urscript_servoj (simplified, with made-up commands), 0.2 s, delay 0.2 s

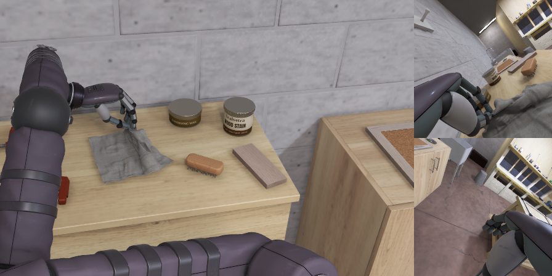R joints -86 41 -55 92 -7 44 42, 556 95 1063, 0 0 -100, 100 0 0, 114, tips 15 -24 137, 21 109 141, 4 109 141, -13 110 136, -28 111 118. L joints 80 25 -29 67 88 79 -105, 164 845 957, 48 20 -86, -80 -32 -51, 0, tips 15 -38 139, 22 -49 142, 2 -40 139, -13 -43 136, -28 -45 120. Torso joints 428. Camera 338 -277 1725, 2 81 -58, 100 0 4
right: servoj([-1.4946, 0.7205, -0.9615, 1.6136, -0.1295, 0.7614, 0.7269])
right: rq_move(0)
right: set_thumb([0.015, -0.024, 0.137])
right: set_index([0.021, 0.109, 0.141])
right: set_middle([0.004, 0.109, 0.141])
right: set_ring([-0.013, 0.110, 0.136])
right: set_little([-0.028, 0.111, 0.118])
left: servoj([1.3944, 0.4355, -0.5072, 1.1619, 1.5353, 1.3792, -1.8404])
left: rq_move(255)
left: set_thumb([0.015, -0.038, 0.139])
left: set_index([0.022, -0.049, 0.142])
left: set_middle([0.002, -0.040, 0.139])
left: set_ring([-0.013, -0.043, 0.136])
left: set_little([-0.028, -0.045, 0.120])
set_torso([0.428])

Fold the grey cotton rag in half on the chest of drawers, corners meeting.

left: servoj([1.5833, 0.5008, -0.4530, 1.2172, 1.7464, 1.5724, -1.9958])
left: rq_move(254)
left: set_thumb([0.020, -0.074, 0.121])
left: set_index([0.017, -0.024, 0.129])
left: set_middle([0.005, -0.031, 0.135])
left: set_ring([-0.012, -0.043, 0.136])
